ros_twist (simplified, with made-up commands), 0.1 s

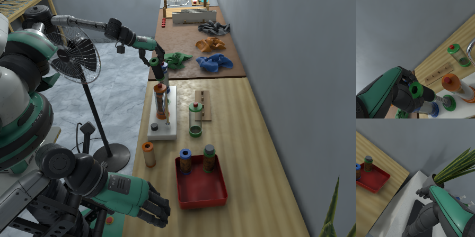R 421 -252 304, 0 0 -100, 100 0 0, 96, tips 15 -12 123, 21 106 124, 4 106 125, -13 107 122, -28 104 102. L 402 450 281, 17 23 -96, -98 -10 -19, 36, tips 16 -22 124, 21 -73 125, 4 -72 125, -12 -67 122, -28 -69 109. Base. Camera 532 -521 806, -3 75 -66, 100 0 -4

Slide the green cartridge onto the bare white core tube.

right_twist: {linear: {x: 0.000, y: 0.000, z: 0.000}, angular: {x: 0.00, y: 0.00, z: 0.00}}
right_gripper: {position: 0.096}
right_thumb: {thumb_x: 0.000, thumb_y: 0.000, thumb_z: 0.000}
right_index: {index_x: 0.000, index_y: 0.000, index_z: 0.000}
right_middle: {middle_x: 0.000, middle_y: 0.000, middle_z: 0.000}
right_ring: {ring_x: 0.000, ring_y: 0.000, ring_z: 0.000}
right_little: {little_x: 0.000, little_y: 0.000, little_z: 0.000}
left_twist: {linear: {x: 0.016, y: 0.011, z: -0.004}, angular: {x: 0.00, y: 0.00, z: 0.00}}
left_gripper: {position: 0.021}
left_thumb: {thumb_x: 0.000, thumb_y: 0.000, thumb_z: 0.000}
left_index: {index_x: 0.000, index_y: 0.000, index_z: 0.000}
left_middle: {middle_x: 0.000, middle_y: 0.000, middle_z: 0.000}
left_ring: {ring_x: 0.000, ring_y: 0.000, ring_z: 0.000}
left_little: {little_x: 0.000, little_y: 0.000, little_z: 0.000}
cmd_vel: {linear: {x: 0.000, y: 0.000}, angular: {z: 0.00}}
